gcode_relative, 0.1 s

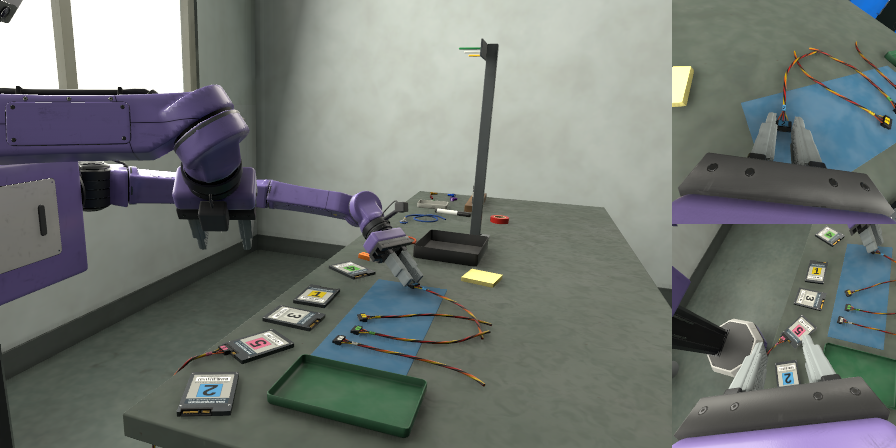R 566 -39 218, -24 61 -76, 93 37 0, 50. L 763 418 32, 67 -45 -58, -55 -83 0, 23. Camera 915 -652 409, -28 93 -24, 95 30 3

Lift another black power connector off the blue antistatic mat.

T1 G91 G1 X0.0 Y0.1 Z0.0
T2 G91 G1 X-7.2 Y-11.6 Z16.5 A0.0 B0.0 C-3.1 S0.0
